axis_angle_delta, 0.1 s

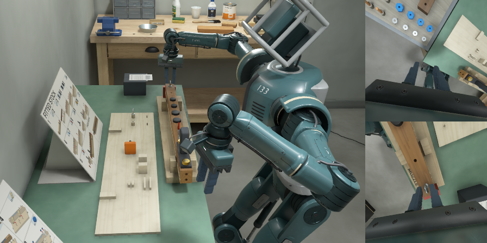R 365 -542 991, 0 0 -100, 99 -14 0, 20. L 358 419 1113, 14 -7 -99, 28 -96 10, 36. Base. Camera 523 1261 1733, -11 -88 -47, -99 11 3

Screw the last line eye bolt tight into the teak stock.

right position: 0.5 0.3 2.0; rotation: 0.00 0.00 1.00 5.0; gripper: 2.6
left position: 0.0 0.0 0.0
base: 0.0 0.0 0.0
